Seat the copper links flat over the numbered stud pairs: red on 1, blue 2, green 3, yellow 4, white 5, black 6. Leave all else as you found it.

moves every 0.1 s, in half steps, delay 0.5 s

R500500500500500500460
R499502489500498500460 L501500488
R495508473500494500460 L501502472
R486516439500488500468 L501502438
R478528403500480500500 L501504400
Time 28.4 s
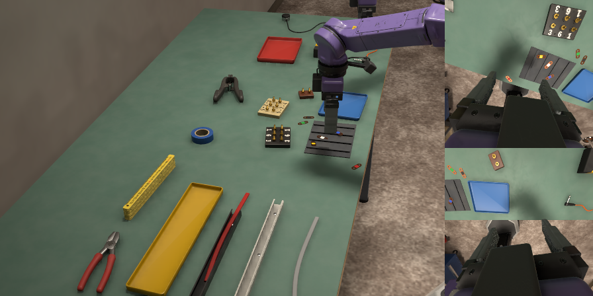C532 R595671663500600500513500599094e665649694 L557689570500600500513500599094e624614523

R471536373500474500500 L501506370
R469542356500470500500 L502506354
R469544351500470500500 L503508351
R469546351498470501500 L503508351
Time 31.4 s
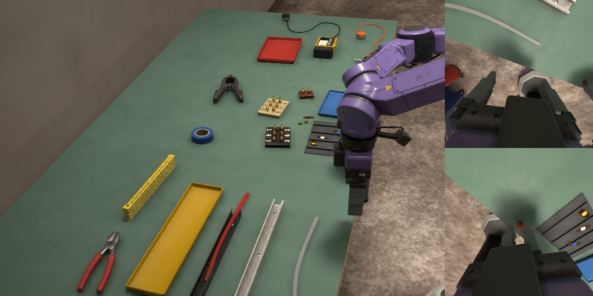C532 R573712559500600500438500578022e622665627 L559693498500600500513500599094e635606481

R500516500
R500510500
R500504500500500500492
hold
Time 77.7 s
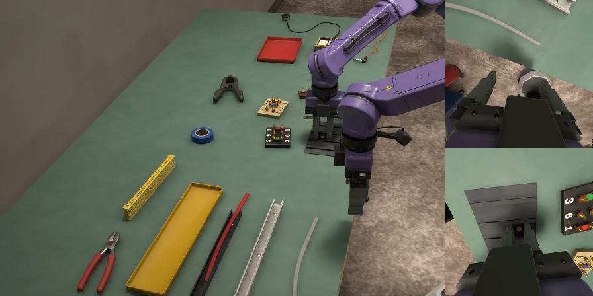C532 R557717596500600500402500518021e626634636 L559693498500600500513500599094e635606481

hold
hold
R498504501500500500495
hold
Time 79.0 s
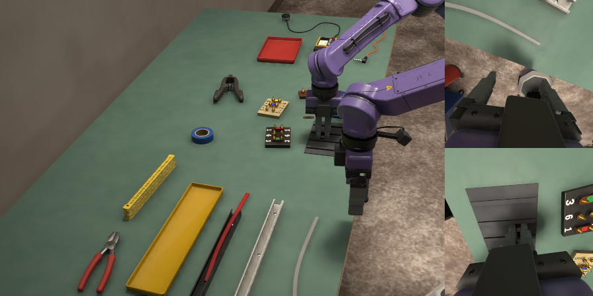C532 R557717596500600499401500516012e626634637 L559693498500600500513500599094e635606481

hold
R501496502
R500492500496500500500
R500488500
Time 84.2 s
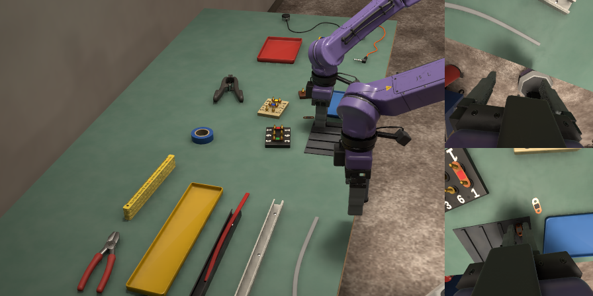C532 R558716612497600502527499596018e631623632 L559693498500600500513500599094e635606481

R496500502508500532500
R496502502507500521500
R498504501
hold
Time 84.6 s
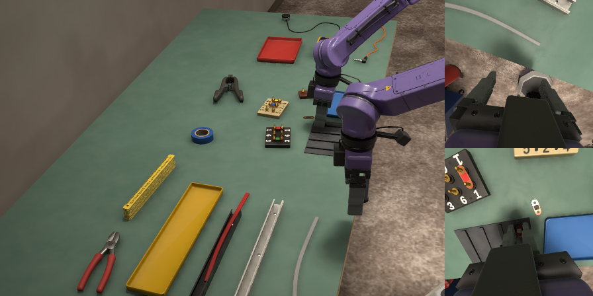C532 R557716612485599505528500596018e634618630 L559693498500600500513500599094e635606481

hold
hold
R500504500499500498490
hold
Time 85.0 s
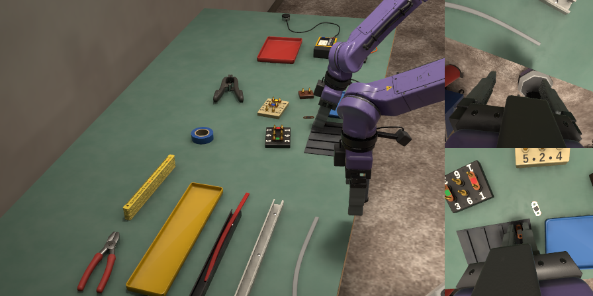C532 R557716612470595509528500596018e638613625 L559693498500600500513500599094e635606481

hold
hold
R500502500500500500496
R500500500
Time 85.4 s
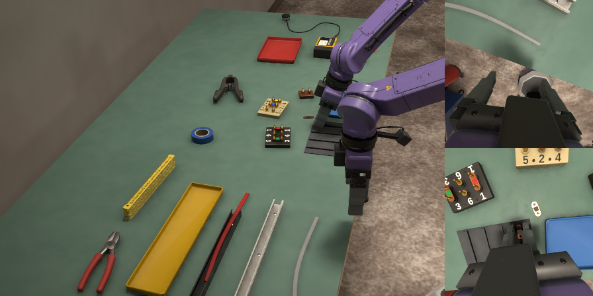C532 R557716612470595509528500596012e638613625 L559693498500600500513500599094e635606481

R500494500
R500486500
R500478500
R500480500
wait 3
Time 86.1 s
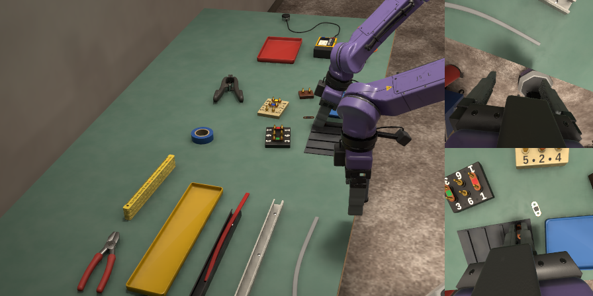C532 R557715612470595509528500596012e638613625 L559693498500600500513500599094e635606481

hold
R492490506
R478480514500502500500
R451472531501506502500
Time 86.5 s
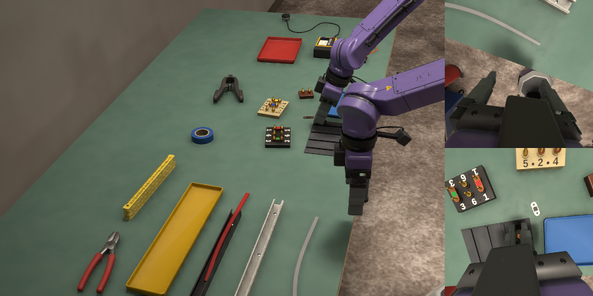C532 R557713612470595509528500596012e639612625 L559693498500600500513500599094e635606481

R424468545502508504500
R404472558502510504500
R393480563500512504500
R390490565501512506500
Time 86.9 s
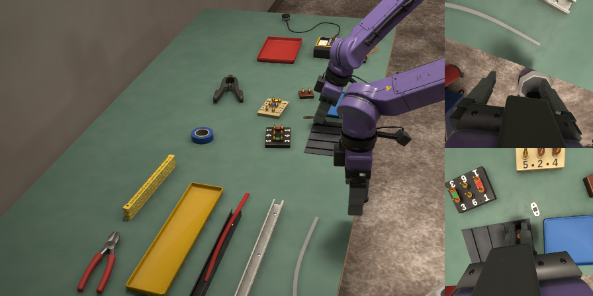C532 R556711613470595509528500596012e639612626 L559693498500600500513500599094e635606481

R391496563501512506500
R405502555503510505500
R424504545503510505500
R450506529
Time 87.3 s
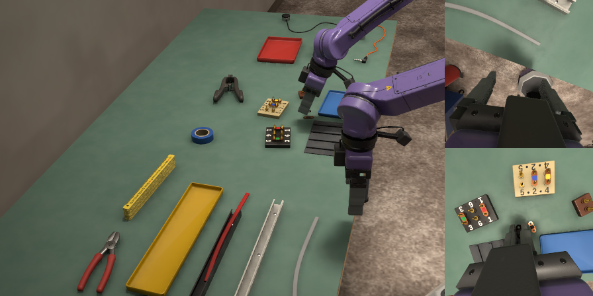C532 R542707621470595511533500595012e633619629 L559693498500600500513500599094e635606481

R471504518502506504500
hold
hold
R498500501
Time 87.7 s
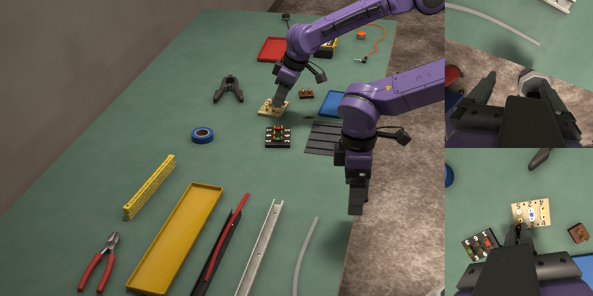C532 R526707630469594513539500592012e625637630 L559693498500600500513500599094e635606481

hold
hold
hold
hold
